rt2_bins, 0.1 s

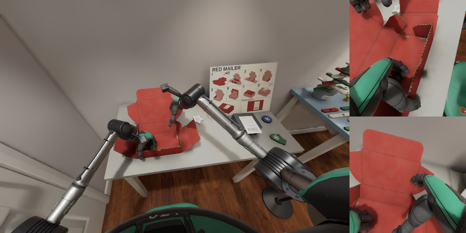R 513 -53 137, -13 40 -91, 97 -16 -20, 96, tips 16 -22 118, 21 116 119, 4 116 120, -12 116 116, -28 113 96. L 395 76 28, -34 5 -94, -70 66 28, 68, tips 17 -2 124, 21 -86 126, 4 -83 124, -12 -83 121, -27 -85 109. Base. Head -8 46. Camera 97 -12 607, 66 -10 -75, -14 -99 1

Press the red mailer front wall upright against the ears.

0 123 127 123 130 132 121 0 128 128 128 128 128 128 128 128 128 128 128 128 128 128 128 128 128 128 128 128 128 77 128 128 128 128 128 128 128 128 128 128 128 128 128 128 128 128 128 128 128 128
